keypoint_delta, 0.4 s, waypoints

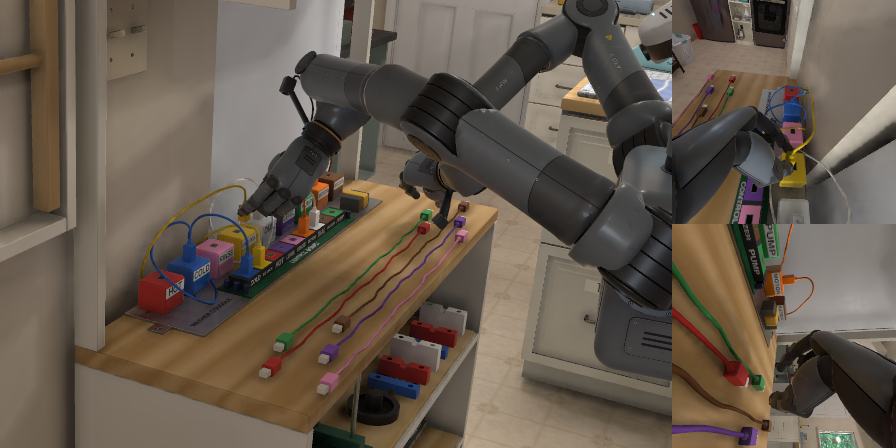R 214 559 1714, 29 64 71, -80 -25 55, 17, tips 17 23 124, 26 70 125, 6 44 75, -13 40 67. L -88 516 1458, -59 77 23, 8 -22 97, 0, tips 14 -36 123, 25 -60 125, 6 -45 63, -14 -43 57. Base. Camera 607, 3 34 94, 100 -8 0

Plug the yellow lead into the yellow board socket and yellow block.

R500500500503502498496499503t500500500i500500501m500500500r500500499 L491509509494501488497500497t507480493i498520491m500500500r500500500 B500500500
